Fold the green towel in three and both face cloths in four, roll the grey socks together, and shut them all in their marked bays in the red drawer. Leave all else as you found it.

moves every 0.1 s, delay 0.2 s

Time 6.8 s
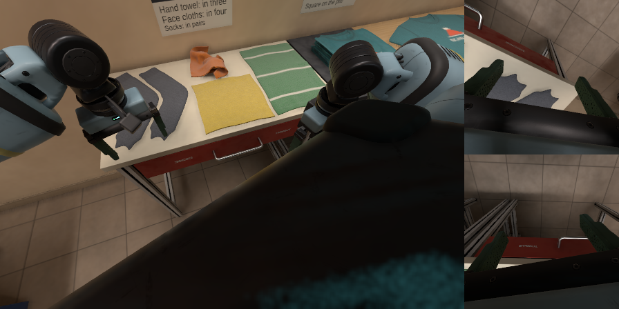C558 R551601323500600499417500444110e626555307 L442589313500600499418500443110e398542251 E466559

hold
R500497500 L500496500e501503500
R500490501e500492499 L500488501501500500500e504504500
R499481501501500501500e500483499 L500479501e508500498
R499474501e501474499 L500472501501500501500e510493498
R500470500501500500500e501470501 L500470500e511490498
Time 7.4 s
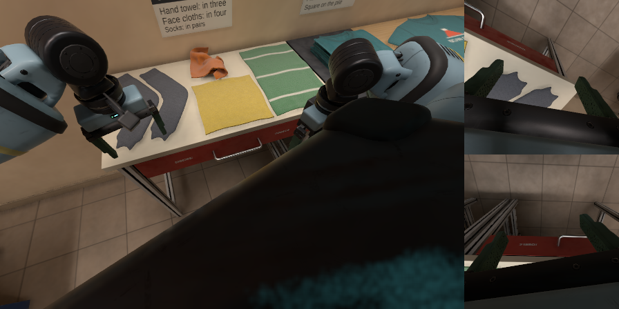C558 R551601325500600500417500444110e625557307 L441588314500600500418500443110e398546252 E466559

R500473500e501469501 L500473500e511488497
R500477500e502465500 L500477500e511487496
R500480500e503458500 L500480500e511487495
R500483499e503450501 L500484500e513490494
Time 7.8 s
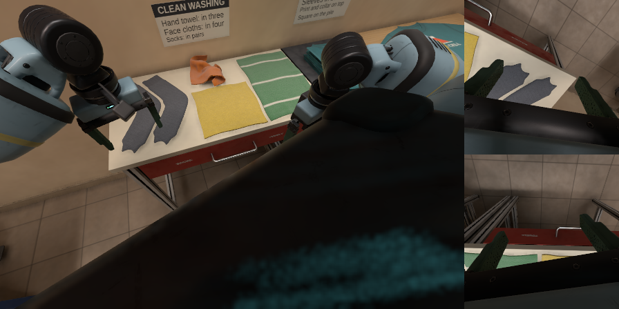C558 R547600329499600501417500444110e622556312 L438587319500600501418500443110e400553255 E466559

R501488499499500500500e501467500 L501491500e515494493
R501496499498500499500e499493498 L500501499499500499500e513503494
R500502499e498504500 Le508507498
Re499502501 L500504500
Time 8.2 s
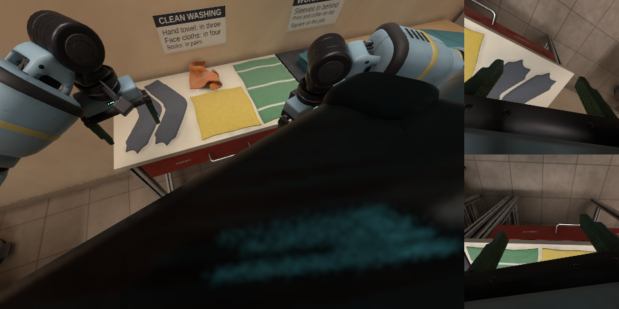C558 R543604336500600500417500444110e619549319 L434592325500600500418500443110e401559260 E466559

hold
hold
E501499
E516493
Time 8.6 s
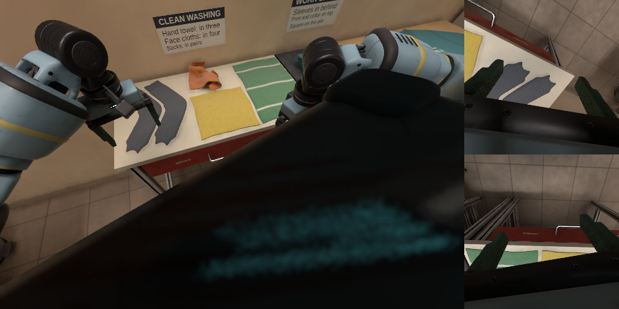C558 R543606336501600499417500444110e618551319 L434594325501600499418500443110e403562259 E466559

E545481
E578466
R500500500 E601456
E607453
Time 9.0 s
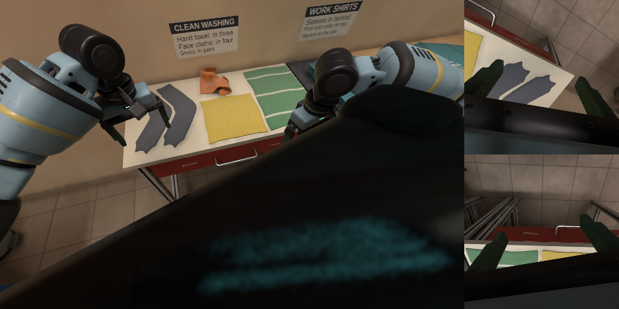C555 R557607327500600499410500457110e629552299 L448595333500600499410500456110e407563272 E474555

E592460
E560473
hold
hold
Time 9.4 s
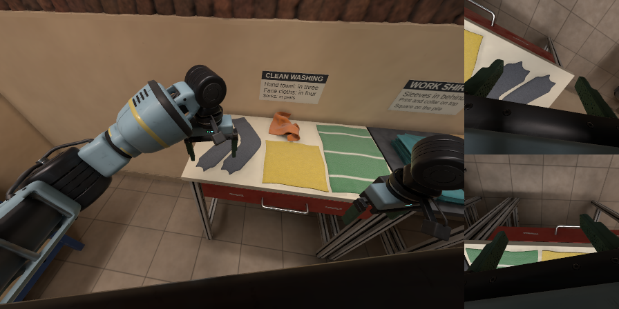C545 R588610296500600499400500494110e644555244 L488598342500600499400500492110e428566301 E496546

hold
hold
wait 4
R498501501500500501500
R495503501500499502500
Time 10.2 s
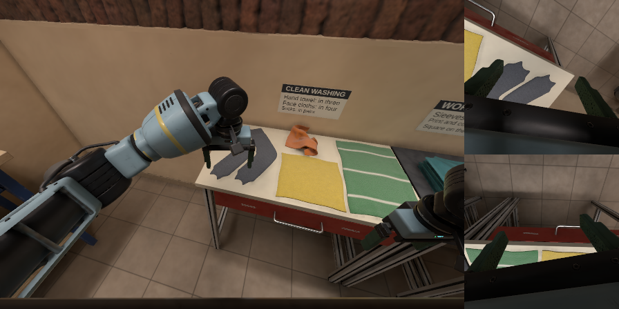C543 R592610289500600499400500500110e644555233 L496598342500600499400500499110e433566305 E500544

R492505501500498503500e499507502
R489506502501497504500e498508503
R485507503501495504500e497512506
R482507503501494505500e496515507
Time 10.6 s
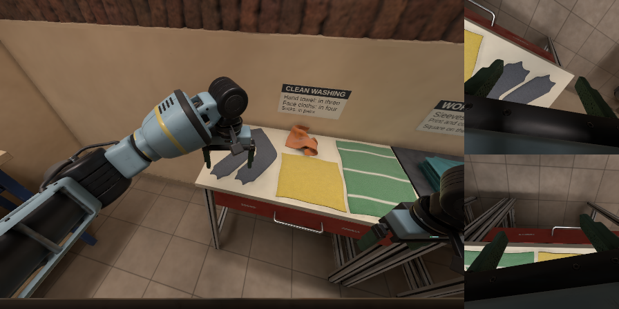C543 R589612290497600499400497498110e644557234 L496598342500600499400500499110e433566305 E500544

R479508504501494506500e495517508
R475510505500492507500e494518512
R470509506501491507500e492518516
R466508506502489507500e490519518
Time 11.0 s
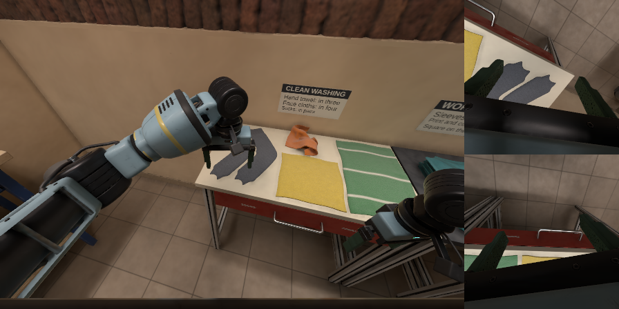C543 R581615291489599500401489489110e642564237 L496598342500600499400500499110e433566305 E500544

R463507506502487507500e489519521
R461506506502486507500e487518525
R458505505503485506500e486516528
R457502504504483506500e484512530
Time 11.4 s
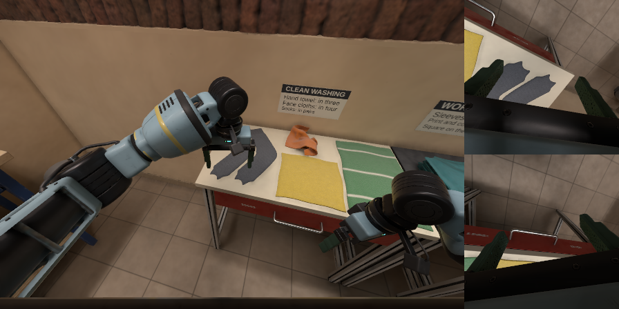C543 R564619294477597498407478469110e636574248 L496598342500600499400500499110e433566305 E500544

R456501502504482505500e482509533
R456501501504481504500e480505535
R457500500505480502500e478501537
R460499498506479501500e477496537
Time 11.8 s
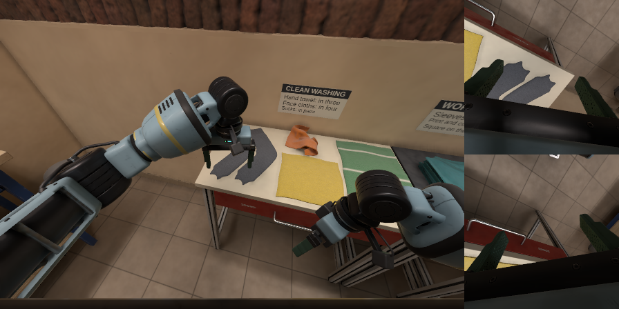C543 R545620295471596497421474445110e629578262 L496598342500600499400500499110e433566305 E500544

R464500496506479499500e477493536
R468501495506479498500e476489535
R473501495506479497500e476485534
R478502495506480495500e477482532
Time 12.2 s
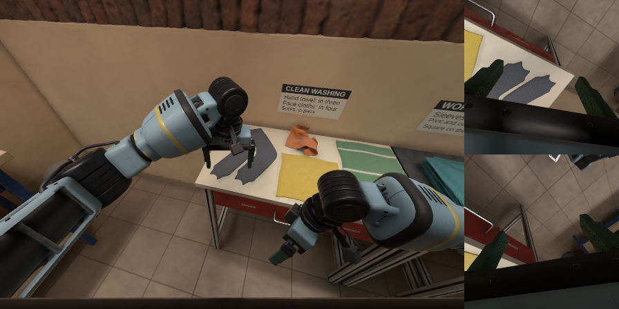C543 R530620294472596496439480423110e621577274 L496598342500600499400500499110e433566305 E500544

R482503495506481494500e476480529
R486504496507482494500e477478526
R491505498506483493500e479477523
R496505499506485493500e480477520
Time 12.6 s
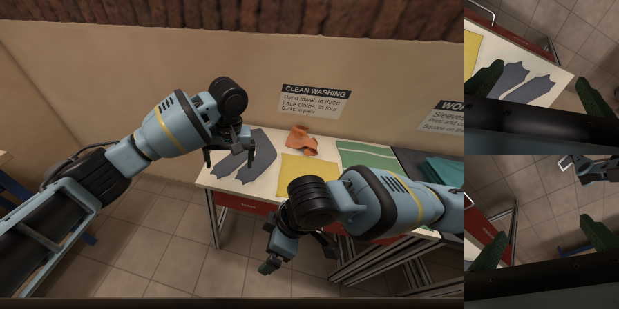C543 R521622292482598499467493406110e608567291 L496598342500600499400500499110e433566305 E500544

R498504501506487493500e482477516
R500504501505488493500e483480514
R502503502505490493500e485480511
R503504502504492494500e487484509
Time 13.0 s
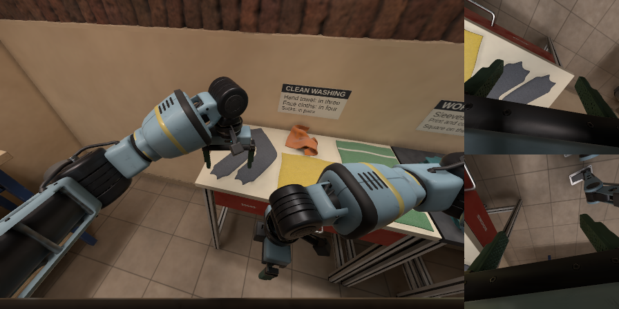C543 R519624292491599504485503401110e602560297 L496598342500600499400500499110e433566305 E500544

R503502503503493495500e490486507
R503502502502495496500
R503500502502497497500e495492503
hold
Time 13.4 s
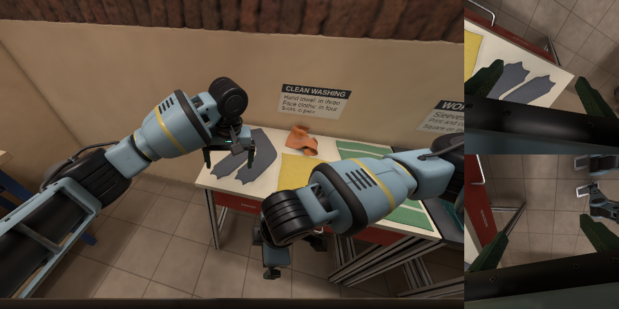C543 R521625293498600509498509400110e596553301 L496598342500600499400500499110e433566305 E500544

hold
R500501500
hold
hold
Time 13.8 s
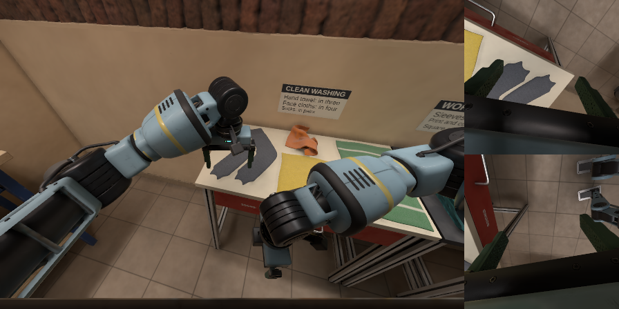C543 R521625293500599511500511401110e595551302 L496598342500600499400500499110e433566305 E500544

L493510481501517501487e479495500
L485521462502535502475e459487499
L480526453502542503500e456485497
L480525453502543503476e463495493
L481526453501543502500e469506491
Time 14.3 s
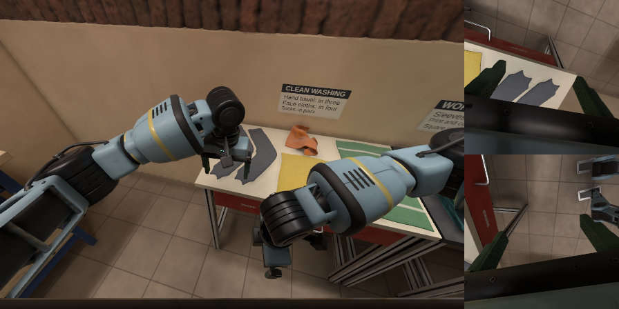C543 R521625293500599511500511401110e595551301 L492604332498600502405498531089e420562305 E500544

L482526454501542502488e472510489
L481526454502542503500e475510489
L482524454502542503487
L482525454501542503500
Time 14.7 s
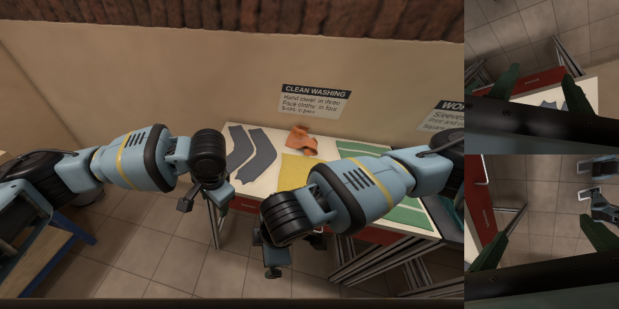C543 R521625293500599511500511401110e595551302 L484615312498600507442493581060e408565300 E500544

L484523457501539502500
L489514473501524501500
L496505491500509500500
hold
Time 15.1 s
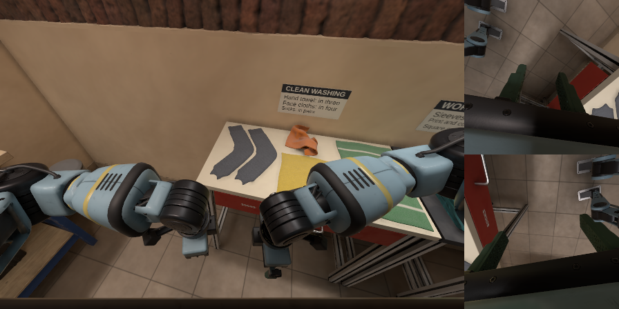C543 R521625293500599511500511401110e595551302 L477624295499599510492490599047e401568297 E500544

hold
hold
hold
hold
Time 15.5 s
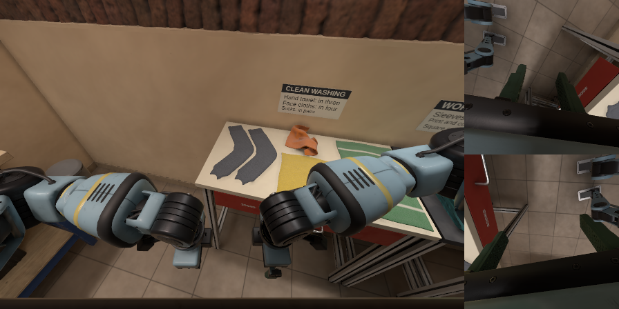C543 R521625293500599511500511401110e595551302 L476625293500599510500490599047e400569296 E500544

B501497499
B503494498
L501500500 B504491497
B505488496
B506485495
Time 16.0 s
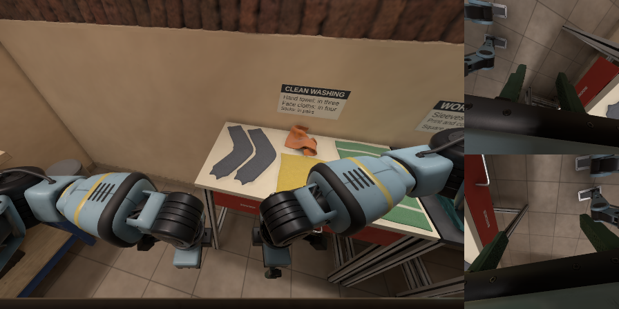C543 R521625293500599511500511401110e596551302 L476625293500599510500490599047e401569297 E500544

B508483494
B509480494
B510477493
B511475492
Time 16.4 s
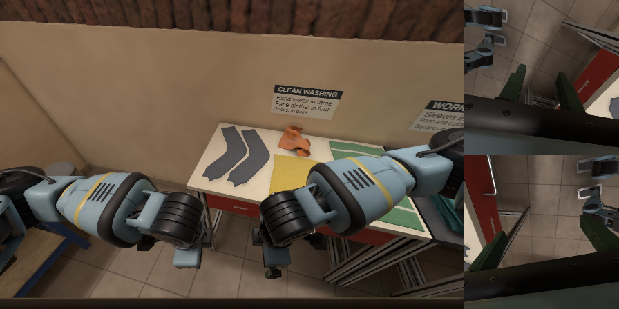C543 R521625293500599511500511401110e595551302 L476625293500599510500490599047e400569296 E500544

B512473491
B513470490
B513468490
B514467489
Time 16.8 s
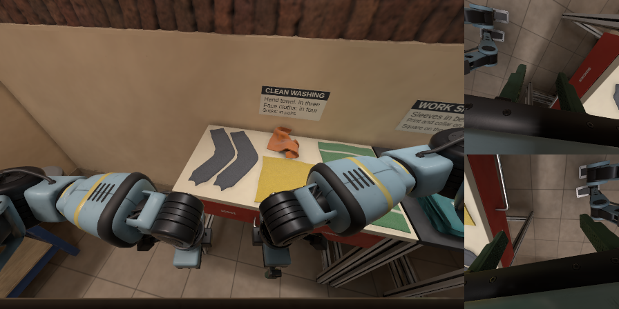C543 R521625293500599511500511401110e597551302 L476625293500599510500490599047e402569297 E500544

B515465488
B516464488
B516463488
B517462488
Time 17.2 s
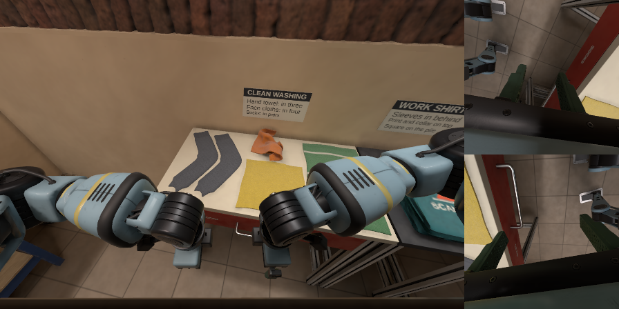C543 R521625293500599511500511401110e597551302 L476625293500599510500490599047e402569298 E500544

B517460487
B517460487
B517460487
B517460487
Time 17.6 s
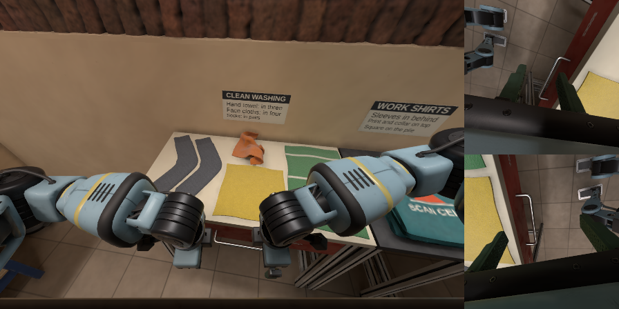C543 R521625293500599511500511401110e598551302 L476625293500599510500490599047e403569298 E500544

B517460487
B517461487
B517461487
B516462487
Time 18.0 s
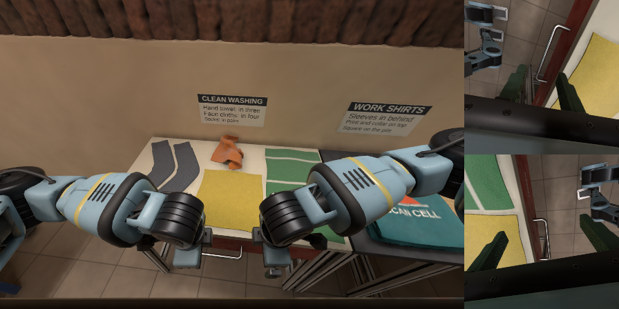C543 R521625293500599511500511401110e597551302 L476625293500599510500490599047e402569298 E500544

B516463488
B515464489
B515466489
B514468489
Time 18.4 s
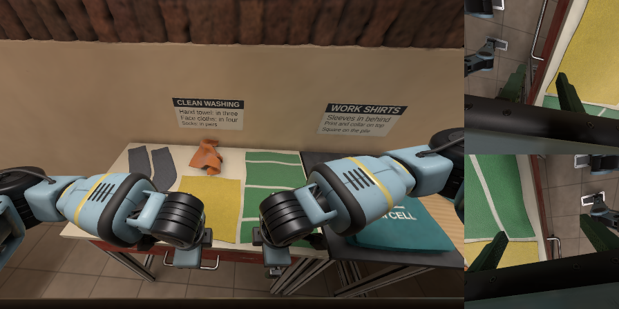C543 R521625293500599511500511401110e595551302 L476625293500599510500490599047e400569296 E500544

B513470490
B512472491
B511474492
B510476492
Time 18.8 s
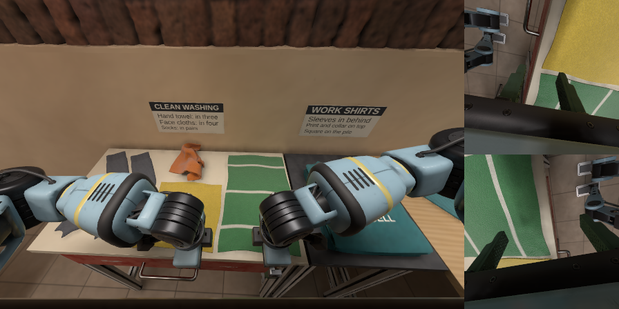C543 R521625293500599510500510401110e595551301 L476625293500599510500490599047e400569296 E500544

B509479493
B508481494
B507484495
B506487496
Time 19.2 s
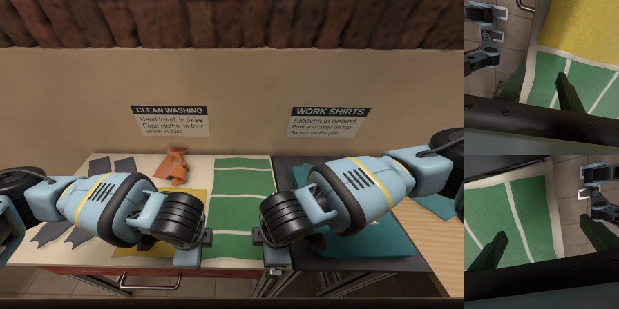C543 R521625293500599511500511401110e595551302 L476625293500599510500490599047e400569296 E500544

B505490496
B503493497
hold
hold
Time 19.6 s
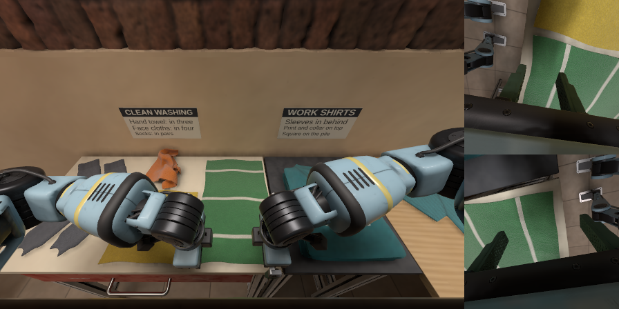C543 R521625293500599511500511401110e595551302 L476625293500599510500490599047e400569296 E500544

hold
hold
hold
R501519495500500500460 L499519497
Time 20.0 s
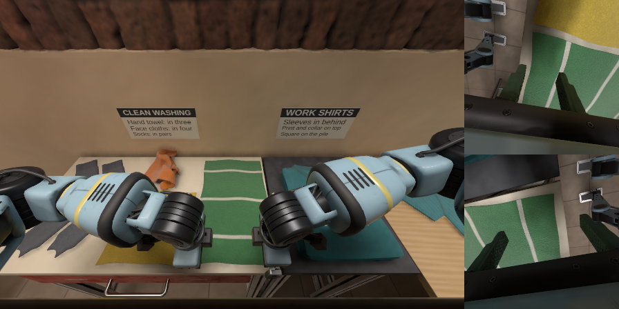C543 R521625293500599511500511401110e595551302 L476625293500599510500490599047e400569296 E500544

R500535490500500500460 L497535494
R499527491500500500460 L497528495
R499508497500500500460
R500501500500500500468
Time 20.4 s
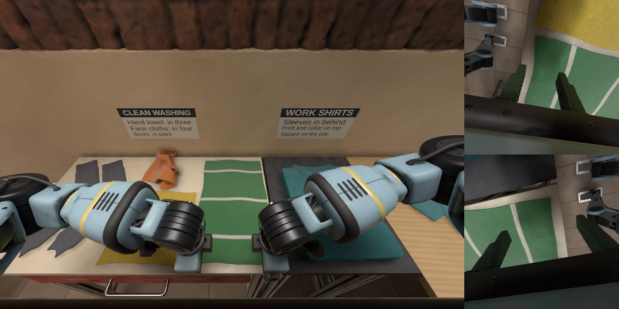C543 R521633291500599510500510401093e594556301 L476633291500600510500490600047e399573294 E500544

hold
hold
hold
R500510501 L499511503500501500500
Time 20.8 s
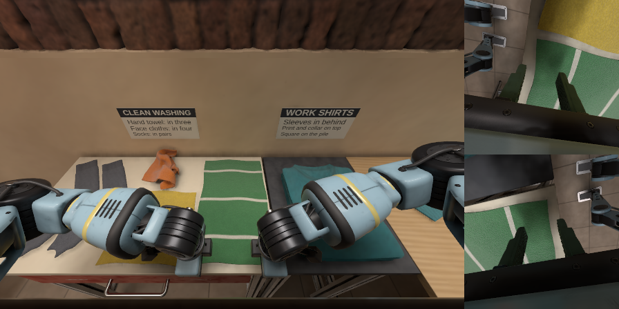C543 R521635290500599511500511401047e593558301 L475635291500599510500490599047e399574294 E500544

R500520502 L499521506
R500522501 L499523504
R500517501 L500517502
R500510500 L500510500
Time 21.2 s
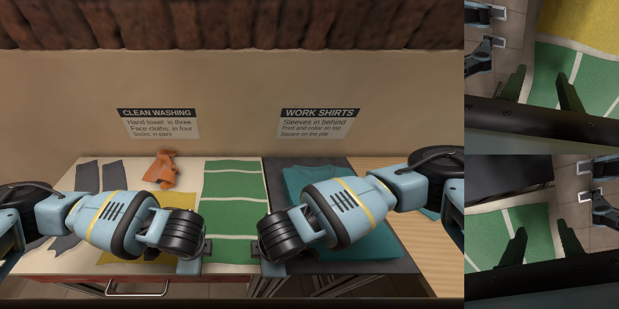C543 R521639291500599510500510401047e593561301 L475639292500599510501490599047e399576293 E500544

hold
hold
hold
R500503500 L501503500
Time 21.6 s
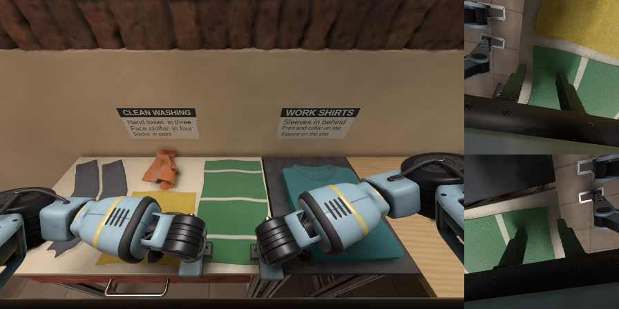C543 R521644291500599511500511401047e593564300 L475644293500599510501490599047e399578292 E500544

R500506500 L501506500
R500505500 L500505500
hold
hold
R500501503500500500489 L500502503501500500489
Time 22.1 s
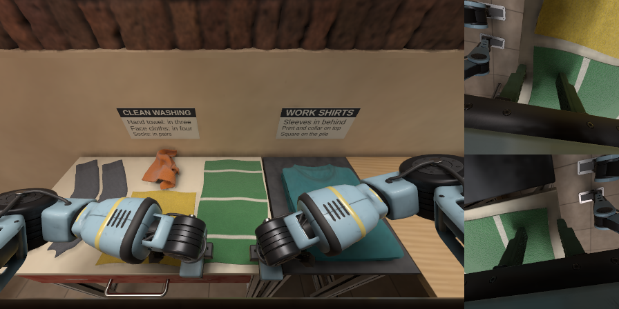C543 R521646291500599511500511401047e592565300 L475645293500599510501490599047e399579292 E500544

R500502505500500500477 L500503506501500500477
R500502508 L500503508
R500502508500500500490 L500503510501500500464
R500502509500500500490e499496501 L500503512
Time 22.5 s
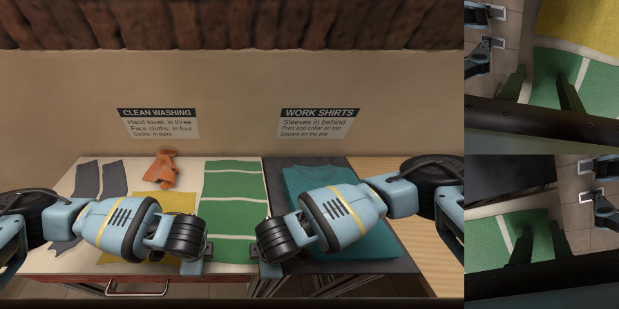C543 R521646292500599510500510401024e593565301 L475646293500600509501491600048e399579292 E500544

R500502508500500500491 L500503512502499500460
R500502507500500500493 L500503510502500500490
R501502506 L500503506501500500492
R501503504 L499503503500500500500
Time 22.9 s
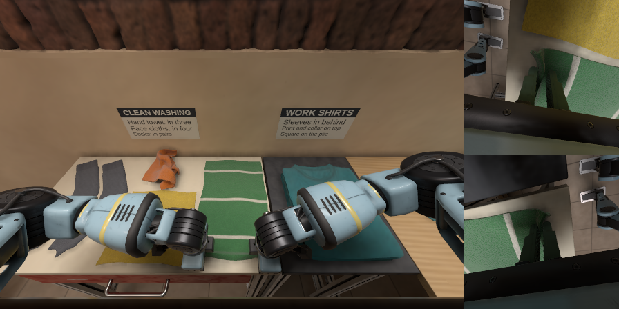C543 R521646295500599510500510401006e592563301 L475646297500599510501490599010e400578292 E500544

L499503501500500500494
hold
L499503500499500500500
hold
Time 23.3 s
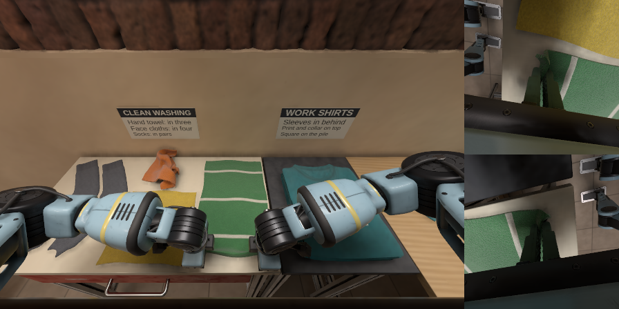C543 R521646296500599510500510401006e592563301 L475646298500599511501489599006e400578292 E500544

hold
R501482497494500500500 L499483496494500500490
R501462494489500500500 L499463493488500501500e498479509
R500451493487500500500 L499451492486500501500e499473511
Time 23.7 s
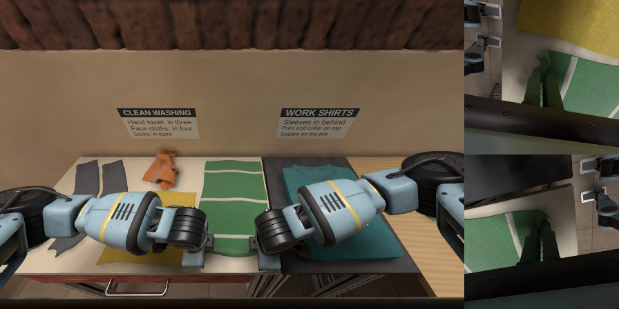C543 R521643295500600507500507400005e593561301 L475643297500600508501492600004e399577292 E500544

R500451491485500500500 L499451491485500501500e499475509
R500451490484500500500 L499451491484500501500
R500450491484500500500 L500451491483500501500
R500451491483500500500 L500451491483500500500
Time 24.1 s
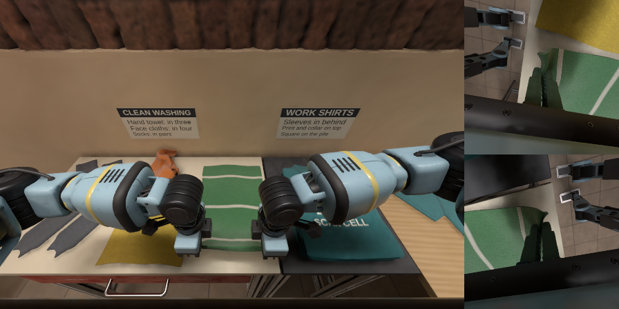C543 R521625292499599489500489401005e596552301 L475625294500599490501510599004e398568296 E500544

R500454492484500500500e501482500 L499454492484500500500
R500471495489499500500e500488500 L499472495489500501500
R500490498 L500491498
L500499500499500500500
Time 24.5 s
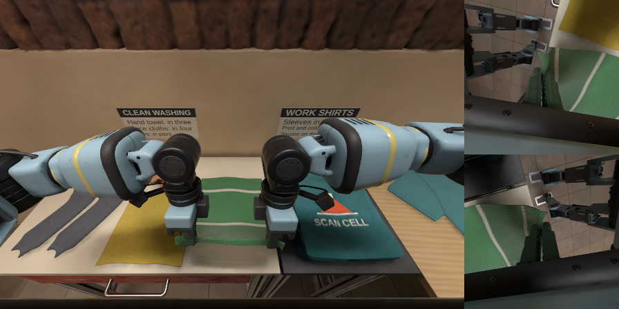C543 R521604289499594467500467406005e598543301 L475604291500594467501533594004e400559299 E500544

hold
hold
hold
L500501500
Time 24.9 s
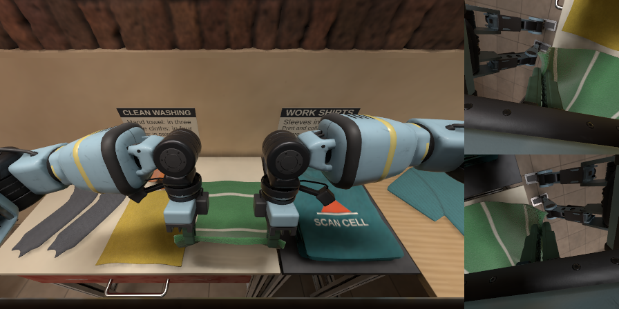C543 R521604289499594466500466406005e598543301 L475604291500594466501534594004e400559299 E500544

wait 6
R502513512499501499500 L501514509498500500500
R504527524498501499500 L503527518497500500500
R504534529497500500500 L503533523497500501500
R503532529497500500500 L502532523498500501500
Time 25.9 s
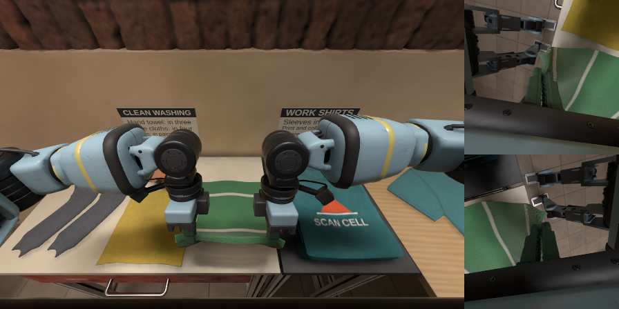C543 R521608293500594465499465406005e597546301 L475608294500594465501535594004e401563299 E500544

R502532526497500500500 L502532522497500500500
R501532524498500500500e489515503 L501532522497500500500
R501532523498500500500e487514504 L500532522497500500500
R501532522498500500500 L500532521e512510501
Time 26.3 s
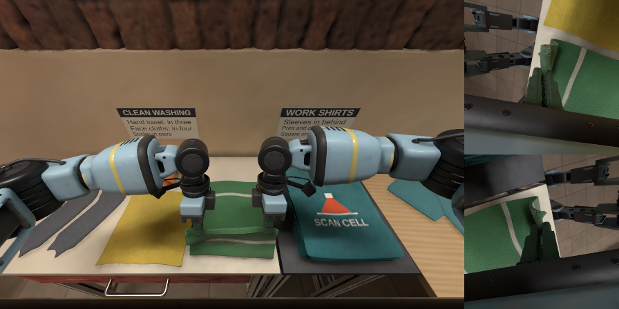C543 R523622304500592460499460408005e593554302 L476622303499592460501540592004e405569299 E500544

R500529518 L500530518499500500500e511509501
R500525514500500500500 L500526514499500500500e510508500
R500525510 L500525510
R500522509500500500515 L500521509501500500516
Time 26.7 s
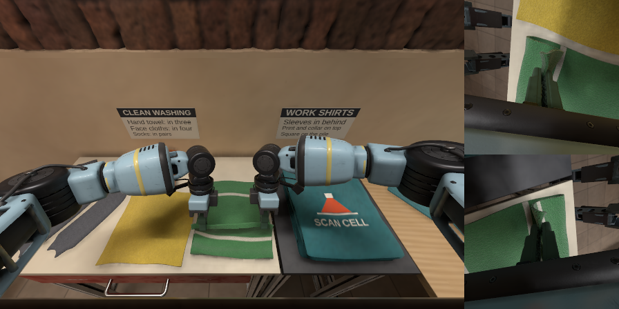C543 R523633311500591458499458409005e589559303 L476633311499591458501542591004e409572299 E500544

R500513507503500500500 L500513507503500500500
R500503506506500500529 L501504505506500500529
R500499505508500500500 L500499505507500500500
R500499504507500500500 L500499504507500499500
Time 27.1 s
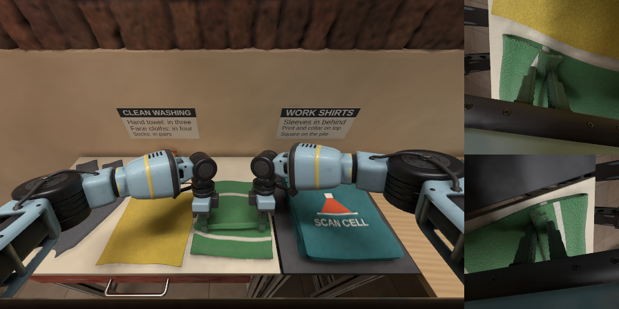C543 R523642315500592460499460408027e586563303 L476642315499592460501540592027e412575298 E500544

hold
hold
hold
R500500500501500500500
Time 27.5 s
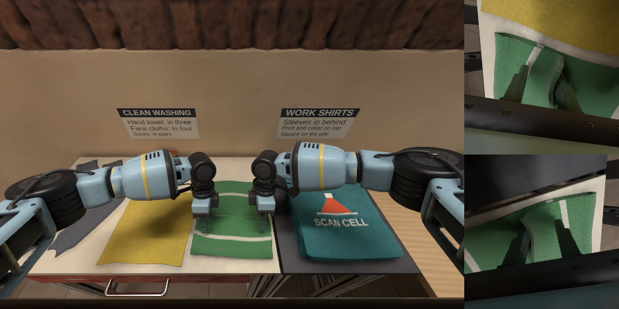C543 R523642317500595467500467405040e587562303 L476642316500595467501533595040e410574299 E500544

R500497500 L500497500501500500500
R500484499505500500500 L500484500505499500500
R499471502510500500500 L500470503510499500500
R499469513511500500500 L500468514512500501500
